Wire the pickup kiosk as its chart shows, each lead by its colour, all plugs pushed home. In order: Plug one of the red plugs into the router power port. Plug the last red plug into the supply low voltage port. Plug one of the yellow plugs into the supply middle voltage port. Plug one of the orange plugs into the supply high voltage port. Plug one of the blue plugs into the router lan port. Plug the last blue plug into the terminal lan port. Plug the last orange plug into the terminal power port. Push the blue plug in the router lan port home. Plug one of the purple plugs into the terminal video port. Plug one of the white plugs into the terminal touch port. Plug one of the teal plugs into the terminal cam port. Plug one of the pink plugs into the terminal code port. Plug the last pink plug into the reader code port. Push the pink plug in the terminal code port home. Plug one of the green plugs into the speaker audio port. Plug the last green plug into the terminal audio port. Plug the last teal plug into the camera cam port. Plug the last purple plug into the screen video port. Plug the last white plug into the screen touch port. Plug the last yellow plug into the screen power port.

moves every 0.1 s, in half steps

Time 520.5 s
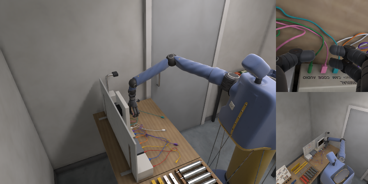C534 R483832633502597477558480421027t500475658i515524660m485525660e579704683

R568492511501446501500
R566494511500444503500e521500522
R566494511500444503500e521510522
R563496509500444503500e515500514
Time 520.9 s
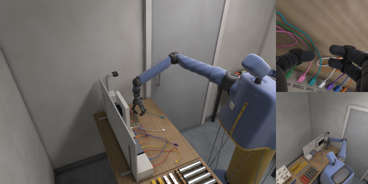C534 R497831636508598480585483451027t500475658i515524660m485524660e586703689

R560498506499444501500
R558496505499444501500
R558498505499442501500e510500509
R557498506500442503500e513510512
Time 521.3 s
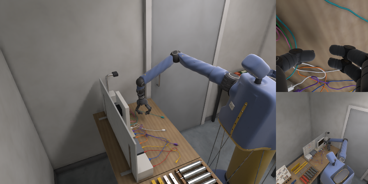C534 R508831637513598483598485485027t500475658i515524660m485524660e590701692

R557498506497444503500
R557496506497444503500
R557496506499442501500
R558498505497442500500
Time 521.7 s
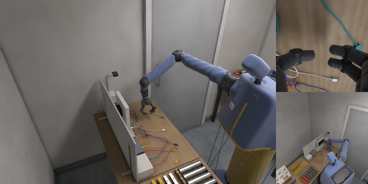C534 R521831639517598489594488533027t500475658i515524660m485524660e595701696

R560498506496444502500
R563498506496444502500e520494516
R565498506497444500500
R565498506497446500500
